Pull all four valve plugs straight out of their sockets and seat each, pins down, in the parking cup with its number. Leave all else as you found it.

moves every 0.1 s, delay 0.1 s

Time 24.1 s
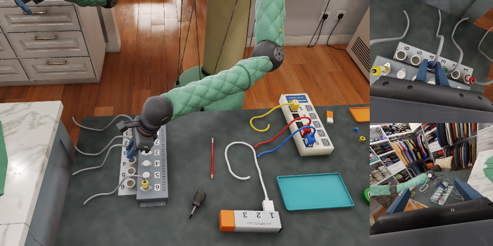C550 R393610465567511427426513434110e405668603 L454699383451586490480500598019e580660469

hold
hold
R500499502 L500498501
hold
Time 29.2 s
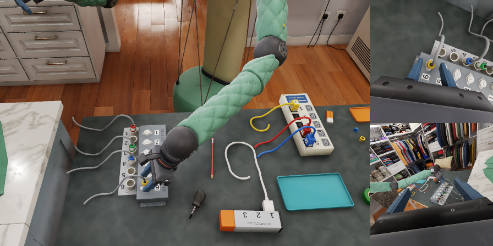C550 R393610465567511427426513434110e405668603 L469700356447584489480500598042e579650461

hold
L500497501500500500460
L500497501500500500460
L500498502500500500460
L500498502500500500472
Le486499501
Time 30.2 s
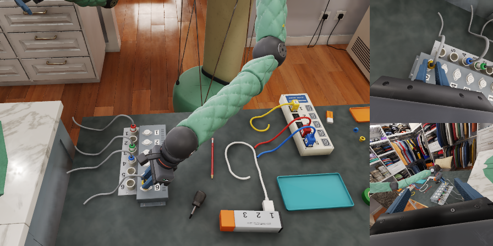C550 R393610465567511427426513434110e404668603 L469699356447584489480500598019e578651462

L501488502
L501483502
L500478502
L500469502
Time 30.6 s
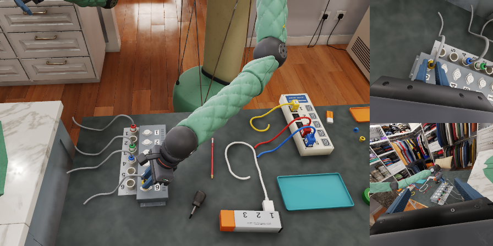C550 R393610464567511427426514434110e404669603 L469698356448585490480500598019e579650461

L501465502
L499463503
L496457507e494490495
L493459519e497497498
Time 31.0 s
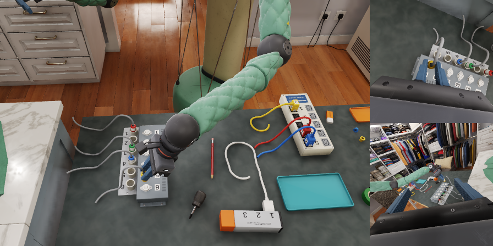C550 R393610465567511427426513434110e405668603 L469683357447584489480500598019e582646459

L489472535500500500500
L485485545
L483492549
L482497551
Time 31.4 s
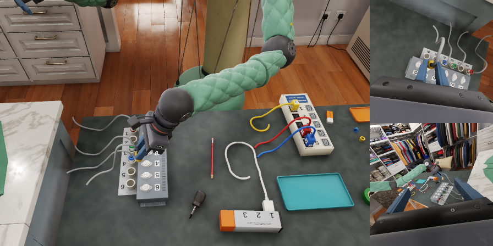C550 R393610465567511427426513434110e404668603 L464673371447584489479500598019e587651461

L483499550e497517513
L483500550e495517514
L483503550e495517513
L485512544e495516513
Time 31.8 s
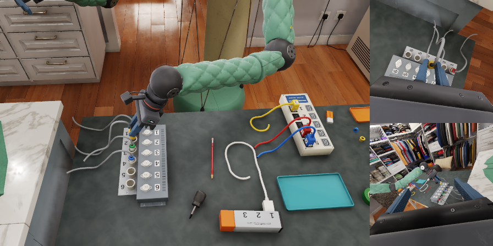C550 R393610465567511427426513434110e405668603 L457674391447584489479500598019e589658467

L489527533e494518515
L493539521
L497544510
L499540506
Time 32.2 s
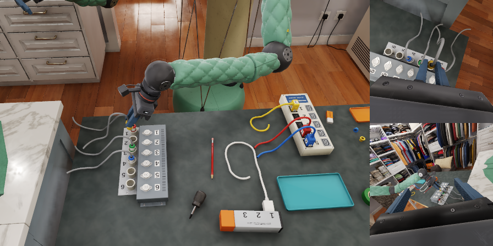C550 R393610465567511427426513434110e405668603 L453686403447584489480500598019e590665473

L500532508
L501521507
L501511505
L500504502
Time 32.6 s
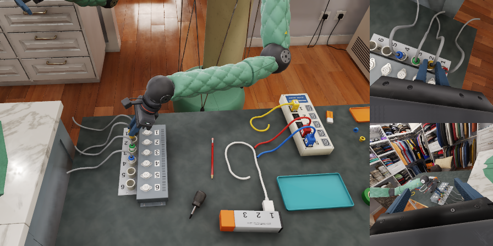C550 R393610465567511427426513434110e405668603 L453699405447584489480500598019e590668476

hold
hold
hold
hold
hold
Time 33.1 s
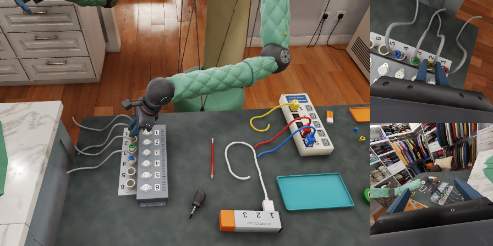C550 R393610465567511427426513434110e405668603 L453700405447584489480500598019e590668476

L500498500
hold
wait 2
L501502501
L501506500
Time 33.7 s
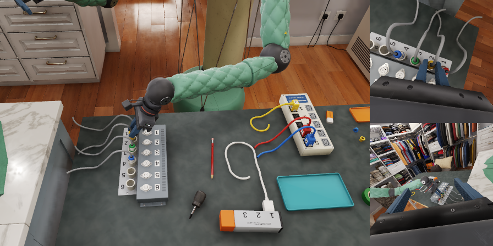C550 R393610465567511427426513434110e405668603 L453700405447584489480500598019e590668476

L501510500e491505504
L500511501
L500509501
L500505501
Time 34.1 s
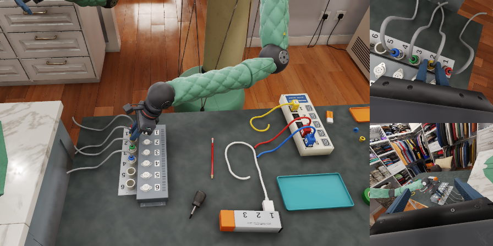C550 R393610465567511427426513434110e404668603 L453705405447584489480500598019e590670478

hold
hold
hold
L500500501500500499510
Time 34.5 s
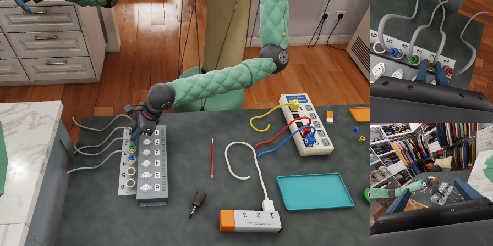C550 R393610465567511427426513434110e405668603 L453705405447584489480500598019e590670478

hold
hold
hold
hold
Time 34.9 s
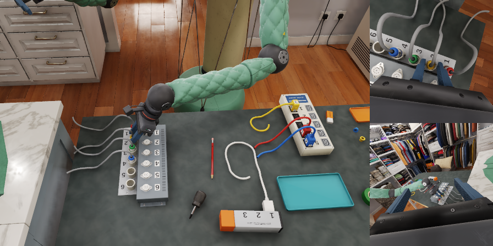C550 R393610465567511427426514434110e404668603 L453706405447584489480500598029e589670478

L505492503
L513483504
L523471506
L531462508500500500540
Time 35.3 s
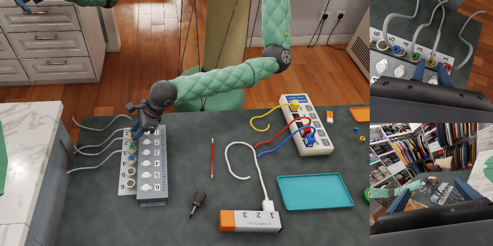C550 R393610465567511427426513434110e404668603 L458700406447584489480500598029e595669477

L533457512500500501540e527492497
R501499501 L533454515500500500540e526492498
L530453518500500500540
L527454519500500500540
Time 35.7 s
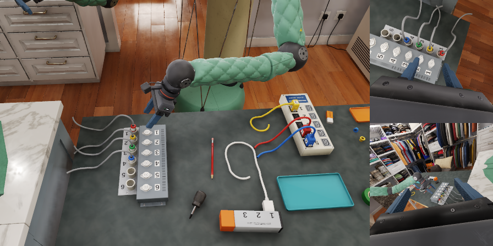C550 R393610465567511427426513434110e405668603 L471682412447584488479501598078e609665476

R499499502 L523459518501500500532
L517467514
L510479509
L504491505
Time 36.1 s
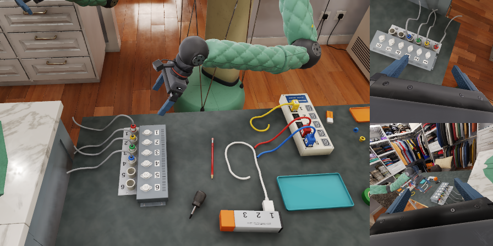C550 R393610465567511427426513434110e405668603 L479669417447584489479500598110e617661475

hold
hold
L500498501
R500498502
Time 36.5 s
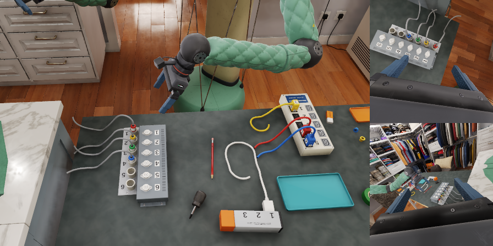C550 R393610465568511427426513434110e405668603 L479669417447584489479500598110e617661475

hold
hold
L500498501
hold
